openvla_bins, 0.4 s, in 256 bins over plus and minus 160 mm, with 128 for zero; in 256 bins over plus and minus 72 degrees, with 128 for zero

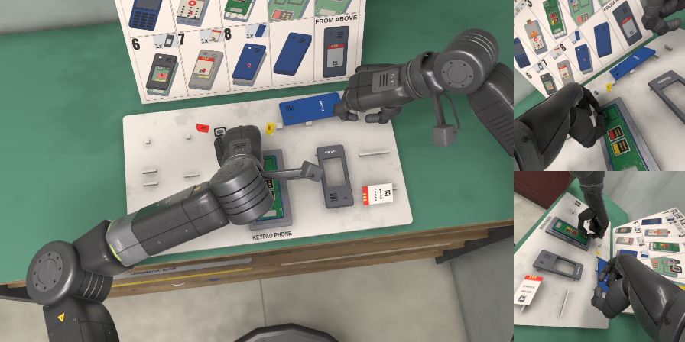R 177 -89 872, 0 30 95, -99 -13 4, 2, tips 17 34 106, 19 59 108, 6 43 74, -10 40 66, -21 39 60. L -5 -16 909, 9 29 95, 15 94 -30, 0, tips 17 -35 106, 19 -55 108, 7 -43 70, -9 -41 62, -21 -40 56. Base. Camera 892, -1 -30 -95

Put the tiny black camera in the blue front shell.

128 128 128 128 128 128 6 128 128 128 128 128 128 128 128 128 128 128 128 128 128 128 129 129 131 128 128 126 0 128 128 128 128 128 128 128 128 128 128 128 128 128 128 128 128 128 128
